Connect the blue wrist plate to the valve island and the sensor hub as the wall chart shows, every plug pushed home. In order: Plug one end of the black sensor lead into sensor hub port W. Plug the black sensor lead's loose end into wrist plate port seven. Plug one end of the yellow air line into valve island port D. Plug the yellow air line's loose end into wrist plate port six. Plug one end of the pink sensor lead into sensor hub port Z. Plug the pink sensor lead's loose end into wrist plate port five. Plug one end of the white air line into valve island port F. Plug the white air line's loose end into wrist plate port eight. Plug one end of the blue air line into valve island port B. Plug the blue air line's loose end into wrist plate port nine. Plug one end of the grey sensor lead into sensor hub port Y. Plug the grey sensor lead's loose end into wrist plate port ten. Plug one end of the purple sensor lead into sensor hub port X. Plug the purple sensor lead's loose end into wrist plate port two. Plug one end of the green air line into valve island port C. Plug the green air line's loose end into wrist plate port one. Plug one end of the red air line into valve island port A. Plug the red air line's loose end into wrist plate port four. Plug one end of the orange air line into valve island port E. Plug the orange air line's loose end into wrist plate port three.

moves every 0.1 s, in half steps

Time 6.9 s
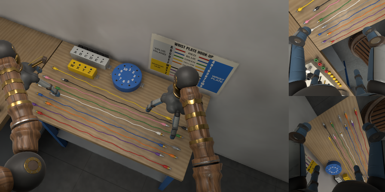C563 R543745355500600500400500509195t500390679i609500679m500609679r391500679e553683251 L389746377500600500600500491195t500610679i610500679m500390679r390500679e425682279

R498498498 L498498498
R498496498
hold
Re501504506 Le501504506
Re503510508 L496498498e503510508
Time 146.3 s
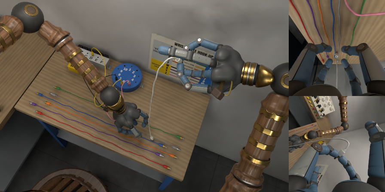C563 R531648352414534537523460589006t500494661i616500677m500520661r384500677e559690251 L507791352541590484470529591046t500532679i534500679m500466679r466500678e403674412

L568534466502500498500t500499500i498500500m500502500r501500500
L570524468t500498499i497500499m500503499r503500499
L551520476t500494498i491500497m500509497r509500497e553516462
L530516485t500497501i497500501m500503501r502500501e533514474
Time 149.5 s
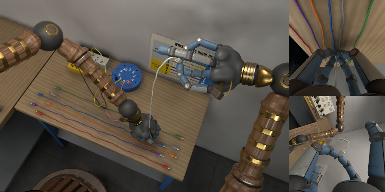C563 R531648352414534537523460589006t500494661i616500677m500520661r384500677e559690252 L524801344541590485471529591008t500514679i514500679m499486680r486500678e418683401

L486474502
L475448509
L466426514t500488493i482500489m501518489e476448529
R494498499 L460416517t500487492i480500488m501520487r516500490e472432533
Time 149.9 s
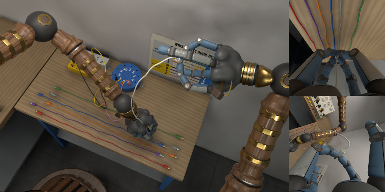C563 R531648352414534537523460589006t500494661i616500677m500520661r384500677e559690252 L519791346542590485470528591008t500514679i514500679m499486679r486500678e414676406

L455412527500500502500t500485491i478500486m501522486r519500488
R496502500 L451418537t500484491i477499486m501523486
R490522503498502502500 L450430550500498504500
R481546506498506504500e487538490 L448444562500496504500e446440528
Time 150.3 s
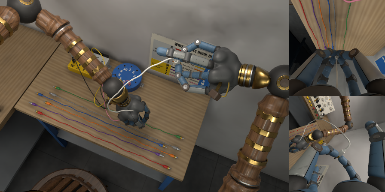C563 R530652352414534538524461589006t500494661i616500677m500520661r384500677e558692251 L508772356541590486469528591007t500513679i513500679m499486679r486500678e403661414

R475566509495508505500e480554484 L447460574501496506500e447446526
R471580511495510507500e472568485 L448474582501494506500e445458522
R468588512495510509500e466574484 L450486585501494506500e446468518
R470588513493510509500 L451492589501494506500e448472516
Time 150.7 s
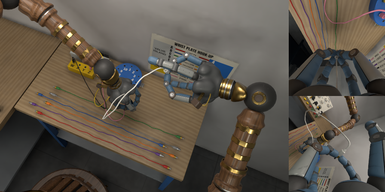C563 R524670355415529543533467588006t500494661i616500677m500520661r384500677e552707246 L497767375537592489464525590007t500513679i513500679m499486679r486500678e389651420

R470588513493510507500 L451494589501494506500e448478514
R469588510495510507500 L451494589501494506500e454482511
R469588510495510507500 L451494587501494506500e457488509
R469588510493510507500 L451492587501494506500e453490509
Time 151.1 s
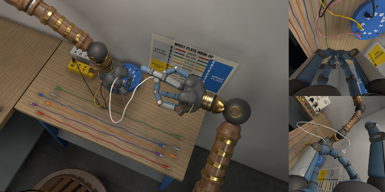C563 R518690358416526549542473587006t500494661i616500677m500520661r384500677e542723242 L486766395534594492458523588007t500513679i513500679m499486679r486500678e377646423

R470588513493510507500 L451494589503492506500e455492507
R470586513493510507500 L451494589503492506500e459494505
R470586513493510507500 L451496587501494506500e459502505
R468588512493510505500 L453494587501494506500e465504504
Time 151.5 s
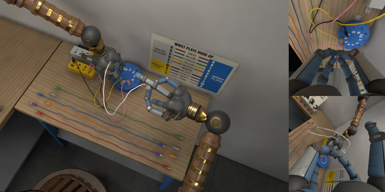C563 R512710362419523554550480584006t500494661i616500677m500520661r384500677e529737239 L476765415530595495453520586007t500513679i513500679m499486679r486500678e366644424

R468588512493510505500 L453494589503494506500e470502502
R471586511493510507500 L453494589503494506500e470506502
R471586511493510507500 L453498587501492506500e470512502
R471588511493510507500 L454502585503492506500e480512502
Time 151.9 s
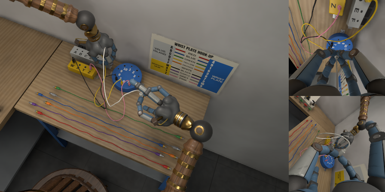C563 R506730365422520559558487581006t500494661i616500677m500520661r384500677e514748237 L465765436525597497447516583007t500513679i513500679m499486679r486500678e358644425

R471590511493510507500 L454516583503492508500e492518501
R471588511493510507500 L458530580503490508500e506530503
R472586513493510507500 L466550570505488511500e520540502
R473586511493510505500 L471564559507486511500m501524485r520500487e532544502
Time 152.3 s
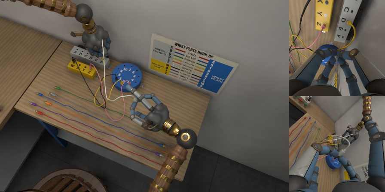C563 R500750368426518564565495576006t500494661i616500677m500520661r384500677e497757237 L457774453518598501440511579007t500513679i513500679m499486679r486500678e357649425

R477574507493508505500e469514504 L481564540505488511500e536544500
R481554506496506504500e460516511 L489552525505490509500e534538498
R488538503496504502500e462514516 L495538511e529528497
R488524501498502502500e483506508 L495526505504496504500
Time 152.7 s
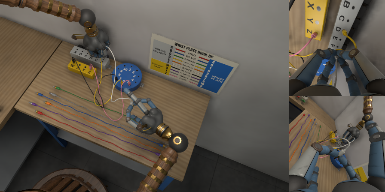C563 R496762370428517567568499573006t500494661i616500677m500520661r384500677e485761240 L454785459513599504435506576007t500513679i513500679m499486679r486500678e362657425

R494510497498502500500 L496512502t500487493i480500488m501521488r517500490
Lt500489494i484500490m501517490r514500492
hold
Lm501518490
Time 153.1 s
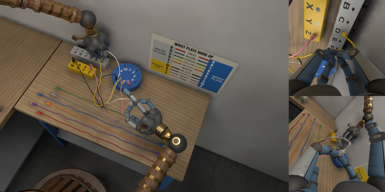C563 R496763370428518568569500573006t500494661i616500677m500520661r384500677e483762240 L454786459512599505434505575008t500513679i514500679m499486679r486500678e364657425

hold
hold
R500500496 L500498496
R503500494 L502496496
hold
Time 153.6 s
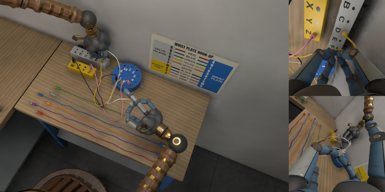C563 R496763370428518567569500573006t500494661i616500677m500520661r384500677e483762240 L454786459512599505434504575008t500513679i514500679m499486679r486500678e364657425

hold
R498498498
hold
L498504498500502500500
L496514498502506502500
